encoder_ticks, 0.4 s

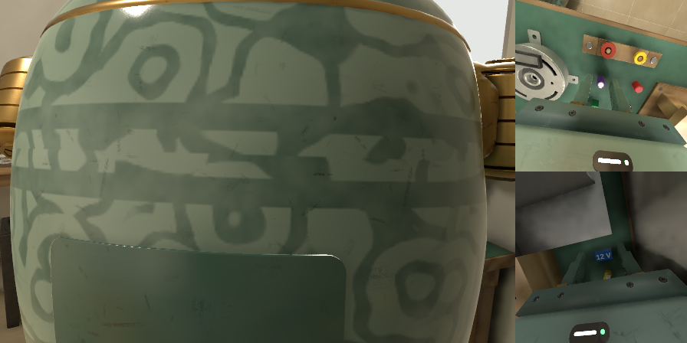R joints 96 35 -103 51 -96 66 -34, 698 -317 25, 27 16 -95, 49 -87 -1, 56. L joints 66 7 -58 84 101 -138 51, 519 27 22, 0 1 -100, 87 49 0, 32. Torso joints 239. Base. Camera -341 -82 389, 95 18 -24, 18 -98 -1
3139,2447,879,2630,958,2797,1662,56,2798,2128,1388,3000,3200,478,2632,32,239,0,0,2048

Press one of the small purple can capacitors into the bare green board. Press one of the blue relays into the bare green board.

3139,2456,879,2646,951,2784,1676,16,2795,2127,1392,3001,3199,473,2633,0,239,0,0,2048
